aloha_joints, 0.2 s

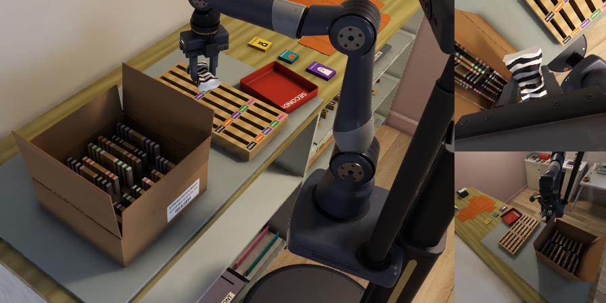R joints -2 18 67 0 95 44, 481 17 339, 0 0 -100, -67 -74 0, 40. Torso joints 582. Base. Camera 66 1012 1121, 23 -68 -70, -93 -37 6
[-0.038, 0.311, 1.165, 0.004, 1.666, 0.776, 0.37, 0.582, 0.000, 0.000, 0.000]

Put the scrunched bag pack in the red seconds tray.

[0.089, 0.278, 1.243, 0.004, 1.622, 0.541, 0.36, 0.582, 0.000, 0.000, 0.000]
